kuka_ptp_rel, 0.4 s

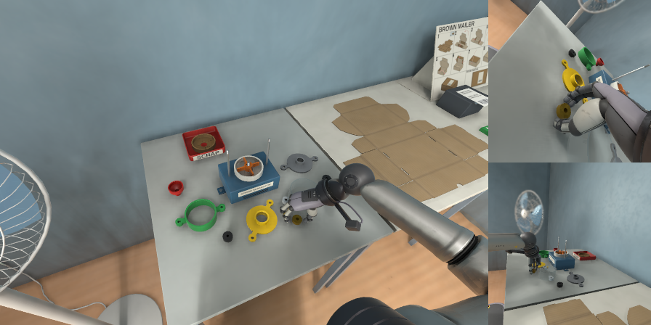R joints 135 111 37 120 -80 -63 -51, 353 -282 14, 0 0 -100, 51 86 0, 34, tips 13 16 104, 20 63 105, 6 63 105, -8 34 55. Torso joints 630. Base. Head -22 48. Camera 123 -32 582, 62 -26 -74, -38 -92 0

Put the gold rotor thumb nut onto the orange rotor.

GRIP(22.4)
SET_thumb({thumb_x -0.1, thumb_y 6.5, thumb_z -0.1})
SET_index({index_x 0.0, index_y -7.5, index_z 0.1})
SET_middle({middle_x -0.1, middle_y -7.1, middle_z -0.1})
